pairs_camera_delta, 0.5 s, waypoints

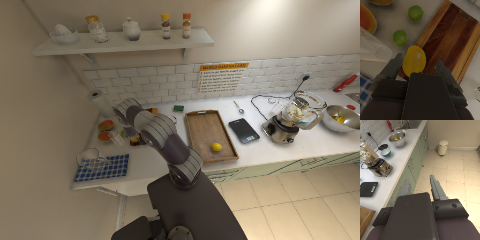R 629 366 317, 78 -3 63, 47 70 -54, 51. L -352 92 914, -32 8 95, 85 -41 32, 90. Base. Head 62 52. Camera 1776, 0 -62 -79

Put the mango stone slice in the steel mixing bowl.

R: position x=+1 y=+0 z=+0 rotation rx=+0.0 ry=-0.1 rz=+0.1 | L: position x=-12 y=+16 z=+19 rotation rx=-0.1 ry=+1.2 rz=+1.4 grip=+2 | base forward=+0 left=+0 turn_left=+0.0 | head pan=-0.1 tilt=+0.0
